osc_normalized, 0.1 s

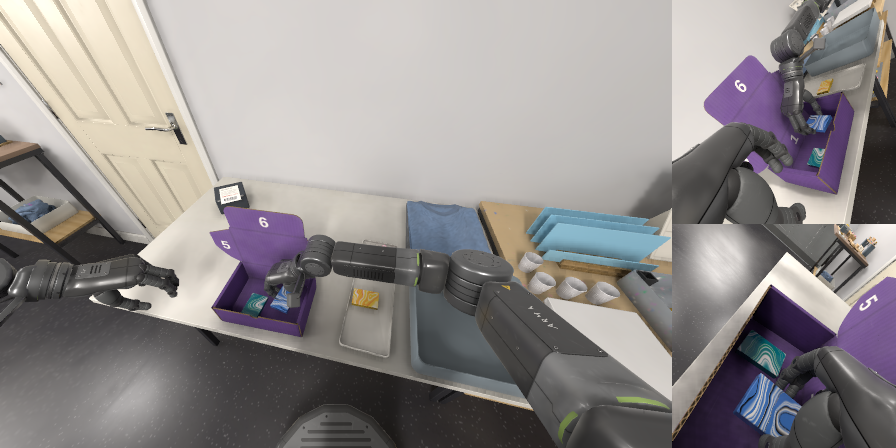R 415 147 832, 1 2 -100, 28 96 2, 46, tips 16 11 124, 24 73 125, 6 72 125, -10 43 56, -22 41 51. L 331 381 968, 13 -22 -97, -49 84 -26, 42, tips 15 -18 124, 24 -75 126, 6 -75 126, -10 -40 66, -22 -39 60. Base. Head 0 41. Camera 89 3 1408, 73 0 -68, 0 -100 0

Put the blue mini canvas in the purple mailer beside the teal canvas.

[0.004, 0.000, -0.048, 0.000, 0.000, 0.000, 0.34, 0.000, 0.000, 0.000, 0.000, 0.000, 0.000, 0.000, 0.000, 0.000, 0.000, 0.000, 0.000, 0.000, 0.000, 0.000, 0.000, 0.000, 0.000, 0.000, 0.000, 0.000, 0.13, 0.000, 0.000, 0.000, 0.000, 0.000, 0.000, 0.000, 0.000, 0.000, 0.000, 0.000, 0.000, 0.000, 0.000, 0.000, 0.000, 0.000, 0.000, 0.000, 0.000]
